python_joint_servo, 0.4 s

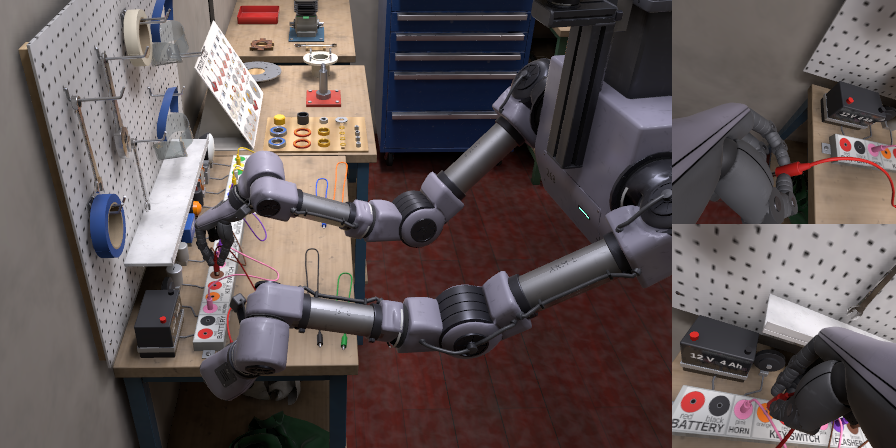R joints 41 -5 72 -15 -78 32, 690 -250 140, 6 15 -99, 88 -48 -2, 3, tips 14 36 124, 21 55 126, 5 54 125, -12 43 56, -28 40 51. L joints 49 -11 56 24 -82 39, 672 23 123, -29 -74 -60, -87 -6 49, 1, tips 15 -34 108, 22 -55 109, 5 -45 63, -12 -43 55, -28 -40 51. Torso joints 523. Base. Camera 674 916 1000, -16 -81 -56, -98 20 0
right.servo_j([0.714, -0.090, 1.265, -0.261, -1.365, 0.565])
right.gripper.move(0.003)
right.move_thumb(0.014, 0.036, 0.124)
right.move_index(0.021, 0.055, 0.126)
right.move_middle(0.005, 0.054, 0.125)
right.move_ring(-0.012, 0.043, 0.056)
right.move_little(-0.028, 0.040, 0.051)
left.servo_j([0.851, -0.191, 0.971, 0.423, -1.431, 0.673])
left.gripper.move(0.001)
left.move_thumb(0.015, -0.034, 0.108)
left.move_index(0.022, -0.055, 0.109)
left.move_middle(0.005, -0.045, 0.063)
left.move_ring(-0.012, -0.043, 0.055)
left.move_little(-0.028, -0.040, 0.051)
torso.move(0.523)
base.move(0.000, 0.000, 0.000)

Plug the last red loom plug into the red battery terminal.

right.servo_j([0.740, -0.061, 1.017, -0.510, -1.241, 0.809])
right.gripper.move(0.000)
right.move_thumb(0.017, 0.056, 0.117)
right.move_index(0.020, 0.043, 0.121)
right.move_middle(0.005, 0.044, 0.120)
right.move_little(-0.027, 0.040, 0.051)
left.servo_j([0.864, -0.208, 0.911, 0.455, -1.379, 0.684])
left.gripper.move(0.000)
left.move_thumb(0.017, -0.040, 0.106)
left.move_index(0.021, -0.049, 0.105)
left.move_ring(-0.012, -0.042, 0.056)
left.move_little(-0.027, -0.040, 0.051)
